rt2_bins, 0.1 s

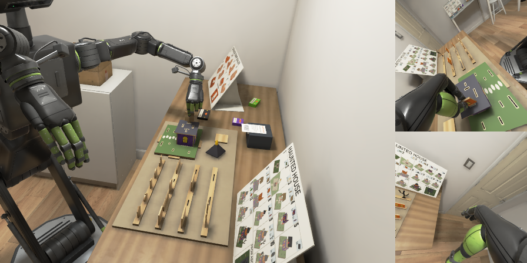R 534 -227 428, 0 0 -100, 100 0 0, 96, tips 15 -12 123, 21 106 124, 4 106 125, -13 107 122, -28 104 102. L 347 519 144, -2 2 -100, -50 87 3, 0, tips 15 -36 125, 17 -50 125, 6 -44 69, -10 -40 61, -21 -40 56. Base. Camera 1039 -524 806, -45 73 -52, 83 56 7

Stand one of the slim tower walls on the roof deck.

0 128 128 128 128 128 128 0 128 128 128 128 128 128 128 128 128 128 128 128 128 128 128 128 128 127 128 128 128 255 128 128 128 128 128 128 128 128 128 128 128 128 128 128 128 128 128 128
